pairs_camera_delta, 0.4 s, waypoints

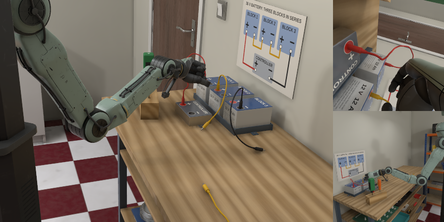R 164 -118 1605, 89 31 32, -17 -44 88, 14, tips 22 33 129, 23 80 130, 8 53 89, -14 48 80. Base. Camera 1530, 4 -91 -40

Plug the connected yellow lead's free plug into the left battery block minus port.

position x=+14 y=+19 z=-33 rotation rx=-2.5 ry=-6.9 rz=+9.2 grip=-1 thumb thumb_x=+0 thumb_y=+0 thumb_z=-1 index index_x=+0 index_y=+0 index_z=+0 middle middle_x=+0 middle_y=+0 middle_z=+0 ring ring_x=+0 ring_y=+0 ring_z=+0
